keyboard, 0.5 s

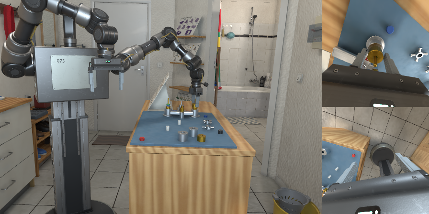R -217 148 1031, 0 100 0, -87 0 -49, 110. L 239 337 1673, 0 100 0, 29 0 -96, 50. Base. Camera 1292, 1 21 98, 100 -3 0

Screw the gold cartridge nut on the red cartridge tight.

L> f1 q58
